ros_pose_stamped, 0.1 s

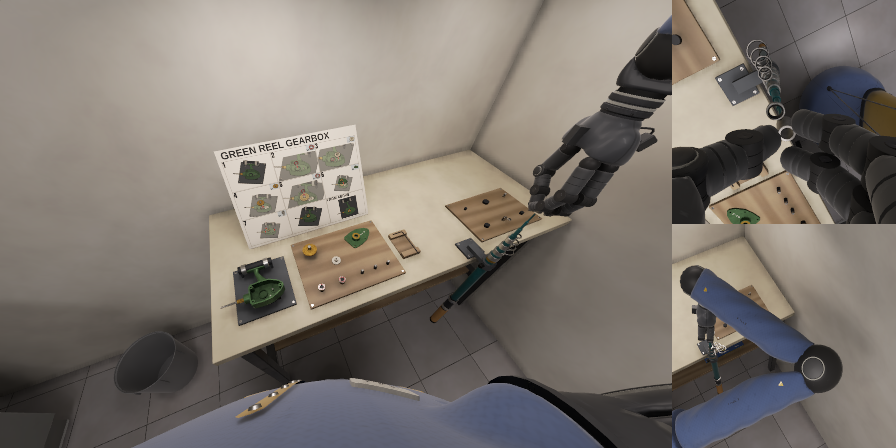R 470 -456 259, -11 12 -99, -98 15 13, 3, tips 0 -14 177, 15 15 178, -15 8 177. Base. Camera 131 -10 592, 66 -1 -75, -2 -100 -1
pose: {position: {x: 0.4699, y: -0.4564, z: 0.2586}, orientation: {x: 0.647, y: -0.758, z: -0.082, w: 0.006}}
gripper: {position: 0.0026}
thumb: {thumb_x: 0.0000, thumb_y: -0.0137, thumb_z: 0.1769}
index: {index_x: 0.0152, index_y: 0.0145, index_z: 0.1783}
middle: {middle_x: -0.0152, middle_y: 0.0083, middle_z: 0.1766}
base: {forward: 0.0000, left: 0.0000, turn_left: 0.000}

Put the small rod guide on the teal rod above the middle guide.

pose: {position: {x: 0.4702, y: -0.4554, z: 0.2483}, orientation: {x: 0.659, y: -0.748, z: -0.083, w: 0.004}}
gripper: {position: 0.0000}
thumb: {thumb_x: 0.0000, thumb_y: -0.0101, thumb_z: 0.1755}
index: {index_x: 0.0152, index_y: 0.0080, index_z: 0.1757}
middle: {middle_x: -0.0152, middle_y: 0.0087, middle_z: 0.1768}
base: {forward: 0.0000, left: -0.0001, turn_left: 0.000}
